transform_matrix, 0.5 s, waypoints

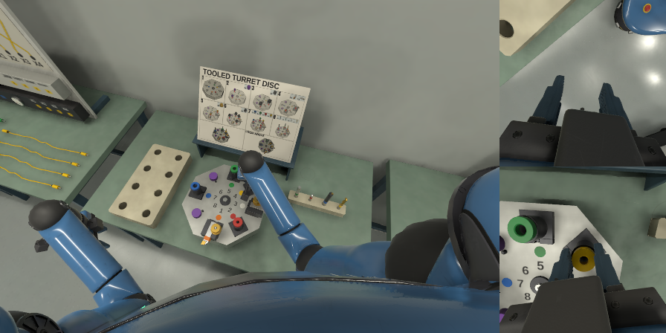R 501 -104 951, 26 -8 -96, -26 -97 1, 32. L 375 424 972, 0 0 -100, -97 -25 0, 52. Base. Head -11 58. Camera 97 -14 1718, 52 -10 -85, -20 -98 0
right matrix: 0.931 -0.257 0.258 0.501 -0.245 -0.966 -0.076 -0.104 0.269 0.007 -0.963 0.951; gripper: 0.032
left matrix: 0.254 -0.967 0.002 0.375 -0.967 -0.254 -0.002 0.424 0.003 -0.002 -1.000 0.972; gripper: 0.052
base: 0.000 0.000 0.000
head: -0.199 1.016

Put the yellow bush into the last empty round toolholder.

right matrix: 0.935 -0.255 0.247 0.501 -0.245 -0.967 -0.070 -0.104 0.256 0.005 -0.967 0.950; gripper: 0.047
left matrix: 0.254 -0.967 0.008 0.375 -0.967 -0.255 -0.003 0.424 0.005 -0.007 -1.000 0.973
head: -0.197 1.016
